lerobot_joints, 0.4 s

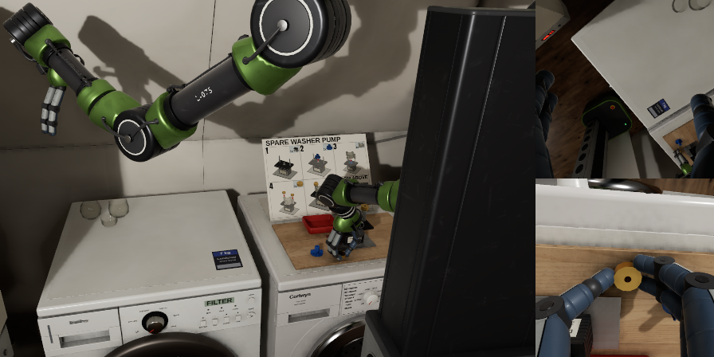R joints -28 20 52 -37 -83 -69, 526 -49 25, 0 4 -100, -27 96 4, 18, tips 0 -17 144, 12 16 146, -12 19 146. L joints 54 49 77 49 -112 114, 516 680 467, 10 2 -99, 81 -58 7, 126, tips 0 75 145, 12 -74 147, -12 -74 147. Torso joints 837. Base. Camera -576 375 772, 91 -15 -40, -15 -99 3
{"right_j1.pos": -28.2, "right_j2.pos": 20.5, "right_j3.pos": 52.0, "right_j4.pos": -37.0, "right_j5.pos": -82.8, "right_j6.pos": -68.9, "right_grip.pos": 14, "right_thumb_x.pos": 0.0, "right_thumb_y.pos": -17.4, "right_thumb_z.pos": 144.5, "right_index_x.pos": 11.5, "right_index_y.pos": 16.3, "right_index_z.pos": 145.8, "right_middle_x.pos": -11.5, "right_middle_y.pos": 18.8, "right_middle_z.pos": 146.4, "left_j1.pos": 54.4, "left_j2.pos": 49.3, "left_j3.pos": 77.3, "left_j4.pos": 48.8, "left_j5.pos": -112.1, "left_j6.pos": 114.1, "left_grip.pos": 100, "left_thumb_x.pos": 0.0, "left_thumb_y.pos": 75.2, "left_thumb_z.pos": 145.4, "left_index_x.pos": 11.5, "left_index_y.pos": -74.1, "left_index_z.pos": 146.5, "left_middle_x.pos": -11.5, "left_middle_y.pos": -74.1, "left_middle_z.pos": 146.5, "t1.pos": 836.7, "forward.pos": 0.0, "left.pos": 0.0, "turn_left.pos": 0.0}

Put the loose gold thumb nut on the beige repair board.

{"right_j1.pos": -28.2, "right_j2.pos": 20.5, "right_j3.pos": 52.1, "right_j4.pos": -37.0, "right_j5.pos": -82.8, "right_j6.pos": -69.0, "right_grip.pos": 12, "right_thumb_x.pos": 0.0, "right_thumb_y.pos": -16.9, "right_thumb_z.pos": 144.0, "right_index_x.pos": 11.5, "right_index_y.pos": 16.2, "right_index_z.pos": 145.4, "right_middle_x.pos": -11.5, "right_middle_y.pos": 18.3, "right_middle_z.pos": 145.9, "left_j1.pos": 54.4, "left_j2.pos": 49.3, "left_j3.pos": 77.2, "left_j4.pos": 48.8, "left_j5.pos": -112.1, "left_j6.pos": 114.1, "left_grip.pos": 100, "left_thumb_x.pos": 0.0, "left_thumb_y.pos": 75.2, "left_thumb_z.pos": 145.4, "left_index_x.pos": 11.5, "left_index_y.pos": -74.1, "left_index_z.pos": 146.5, "left_middle_x.pos": -11.5, "left_middle_y.pos": -74.1, "left_middle_z.pos": 146.5, "t1.pos": 836.5, "forward.pos": 0.0, "left.pos": 0.1, "turn_left.pos": 0.0}
